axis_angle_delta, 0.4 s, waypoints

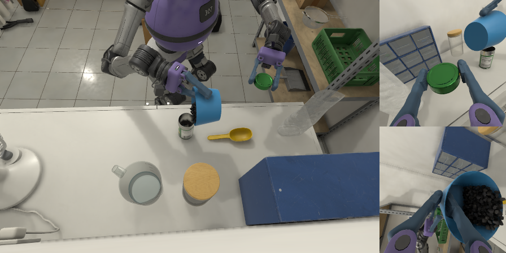R 519 -470 250, 96 24 -15, -13 -9 -99, 3. L 609 -262 200, 37 -91 -21, -93 -38 0, 63. Camera 696 -781 742, -26 37 -89, 75 66 5

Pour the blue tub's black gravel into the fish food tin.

right position: 0.6 -1.1 0.1; rotation: 0.69 0.72 0.03 6.6; gripper: 0.0
left position: -0.1 -0.1 0.0; gripper: 5.4
